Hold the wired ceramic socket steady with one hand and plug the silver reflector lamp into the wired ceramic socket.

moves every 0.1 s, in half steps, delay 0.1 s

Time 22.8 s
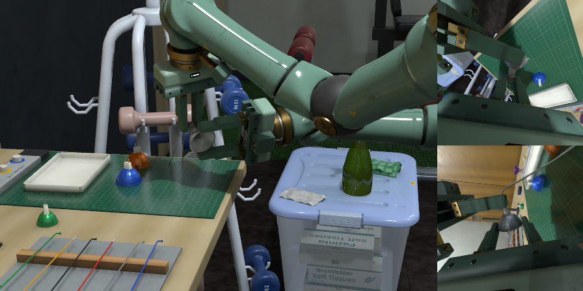C519 R494588524407504463491594532049e617582532 L488585535496597526412508454016e549565490

R491498505501522509500
R490496504498522508500
R497496507499508503500
R501496509501494497500
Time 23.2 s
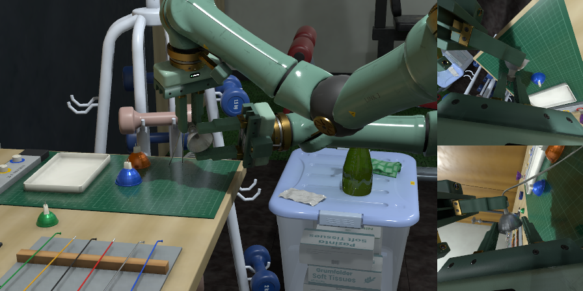C519 R493588525404499472489593534049e617584527 L488585535496597525412508454016e549565490

R505496511501484494500
R506496510501484494500
R500498507501496497500
R495498503499510503500
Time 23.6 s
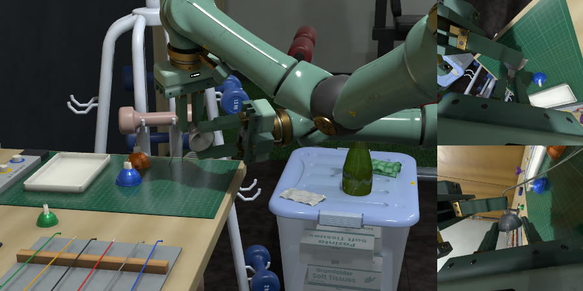C519 R494587525407503463489593534049e616581532 L489585535496597526412509453016e549565490

R495498503499512503500
R496496505498508501500
hold
hold
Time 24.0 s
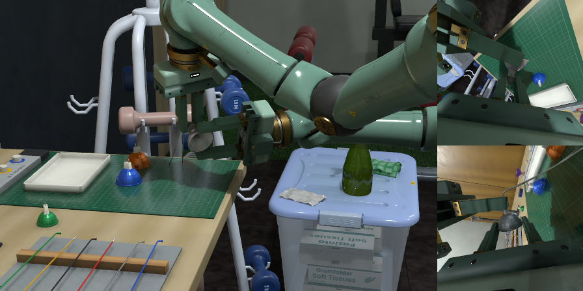C519 R493588525406502467490593534049e616583530 L489585535496597525412508454016e549565490

hold
R503500501500502500500 L502502496500500500500
R507502496500500500500
R506502491
R505500492 L501498497501500502500
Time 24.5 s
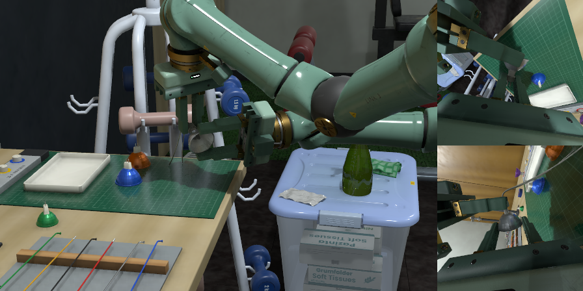C519 R494588525406502467490593534049e617583530 L489585535496597525412508454016e549565490

R501500497
R500498500 L499496498
hold
R501498502 L501498502
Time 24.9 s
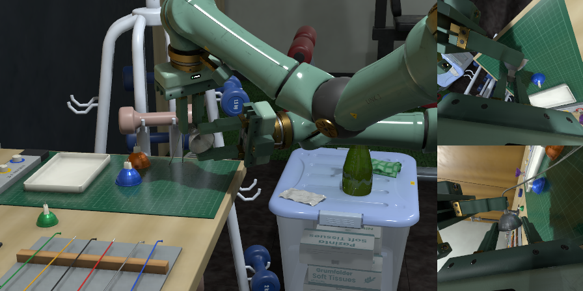C519 R494588525406502467490593534049e617583530 L489585535495597526412508454016e550565490

hold
hold
L503498501
R504498502500500500521
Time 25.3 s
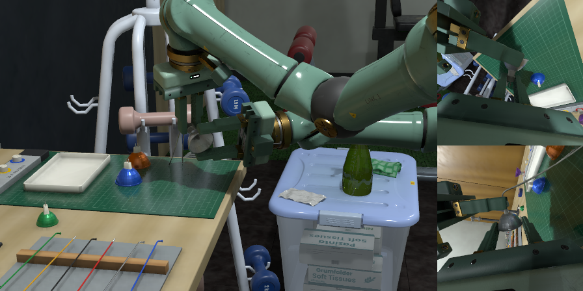C519 R493588525406502467490593534049e617583530 L488585534495597526412508454016e549565490

R501500497
hold
R499498498 L500498500
R504498502
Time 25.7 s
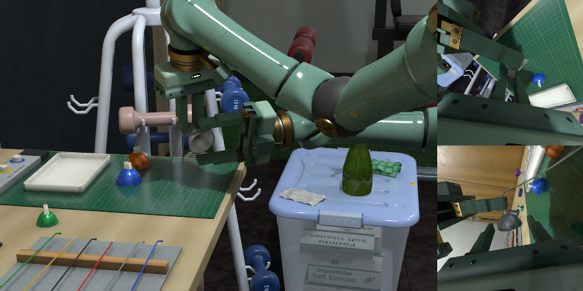C519 R494588525406502466490593534070e617583530 L489585534495597526412508454016e549565490

R520496509 L503498501
R537492518 L502502496497500499500
R552482524 L499512491491502496500
R560470522 L499524487480506494500
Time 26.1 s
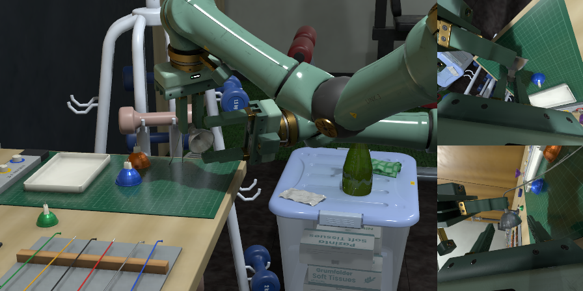C519 R497587527406502467490593534070e621585533 L489585534496597525412508454016e549565490

R566454516e565520540 L498536482471510492500
R567438510 L498540478468512489500
R565432507 L499540475468510489500
R561436505 L500538474466510490500
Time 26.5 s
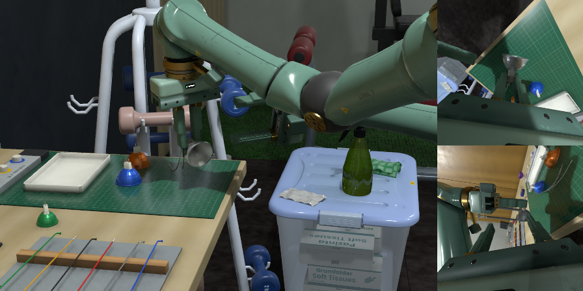C519 R511579531406502467490593534070e634589541 L488592531503600506409505458016e544562490

R549448503 L503536475466512490500
R532464502 L507534472465512489500
R514482501 L508534471467510488500
L508532471469510491500
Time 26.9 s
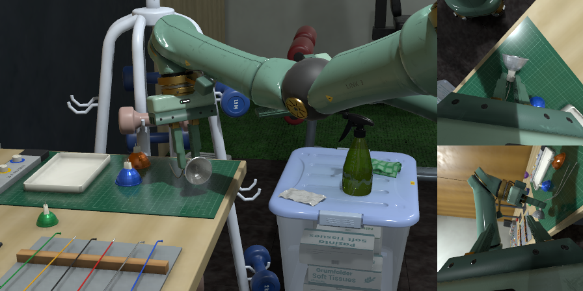C519 R521568532406502467490593534070e642590547 L489601526510597480407503464016e537557489

L507526477477508493500
L506518482485504495500e454432490
L507514489492502498500e463444490
L506510494e496498498
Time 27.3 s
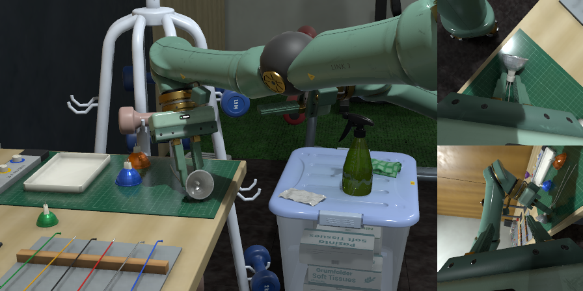C519 R521568532406502467490593534070e643590547 L490607521514591462405502469016e529545487

R502498499 L504506500e517532504
Le514526503
hold
hold
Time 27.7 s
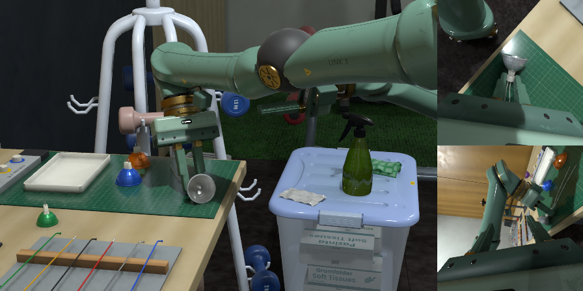C519 R521567532406502466490593534070e642590547 L490608520514591461405502470016e529547487

L503498498
hold
hold
hold
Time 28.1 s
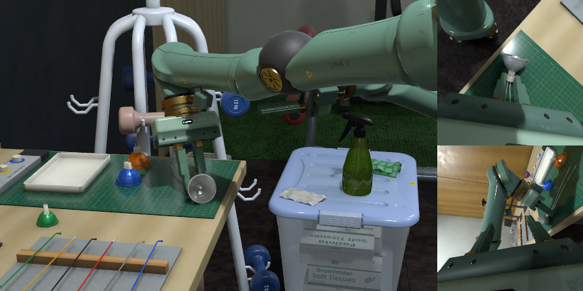C519 R522567532406502467490593534070e643590547 L491608520514591461405502469016e530547487

L500498500502500499500
hold
R498498501
hold
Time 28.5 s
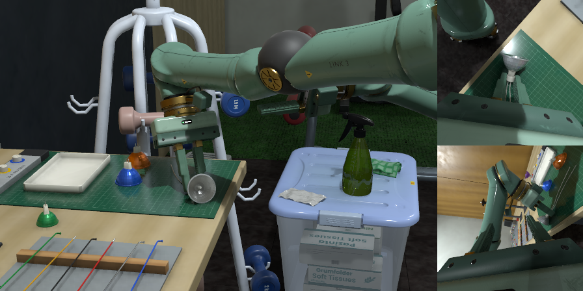C519 R521568532406502467490593534070e642590547 L491608520515591462405503470016e529547487

hold
L501500497500500500516
hold
L499500498
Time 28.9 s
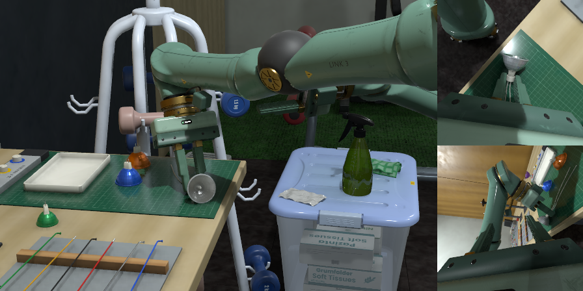C519 R521567532406502467490593534070e642589547 L491608520515591462405503469029e529547487

hold
hold
L498490501e486470499
L497478502e487470501
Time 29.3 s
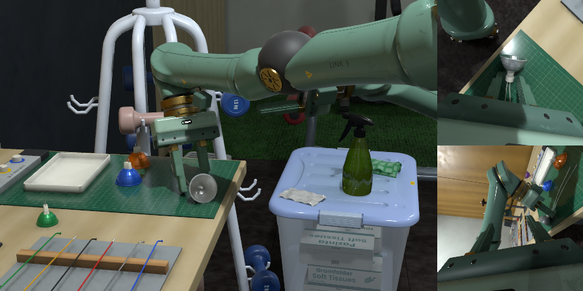C519 R521567532406502467490593534070e642589547 L491608520515591462405503469032e529547487

L496462505500500500500e495476503
L496452505498500501500e499482506
L499440506e505498509
L498430504e511506507
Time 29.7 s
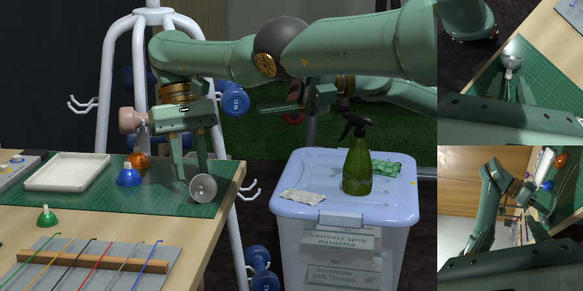C519 R521568532406502467490593534070e642590547 L490602521515591461405502470032e528542487

L500434507e517496513
L502446503e518482517
L503456498e519478516
L502456496e516474514
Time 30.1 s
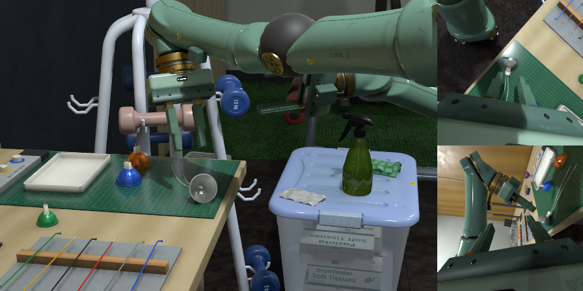C519 R521568532406502467490593534070e642590547 L489589522515591461405502469032e531541490

L503458498e512474512
L502462499e508474509
L502474499e505482504
hold
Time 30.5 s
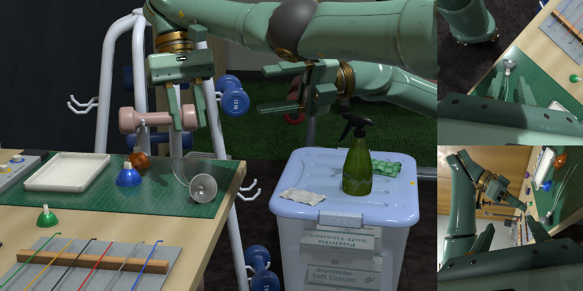C519 R521567532406502467490593534070e642590547 L490580522515591461405502469032e533536493

hold
L499500498
hold
hold
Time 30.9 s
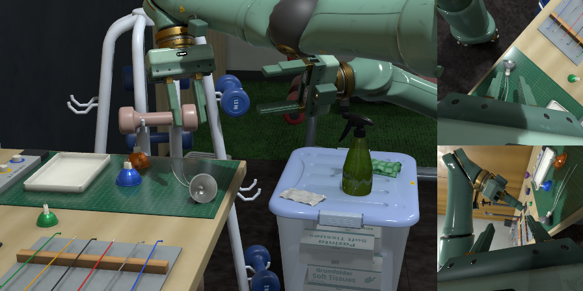C519 R521568532406502467490593534070e642590547 L490579522515591460405502469032e533535493

hold
hold
hold
hold
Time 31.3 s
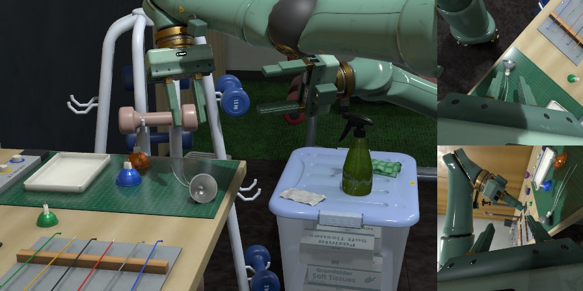C519 R521567532406502467490593534070e642590547 L490579522515591460405502469032e533535493

hold
hold
hold
hold
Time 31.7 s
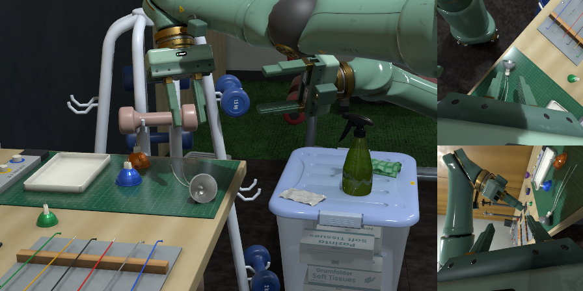C519 R521567532406502467490593534070e642590547 L490579522515591460405502469032e533535493

done
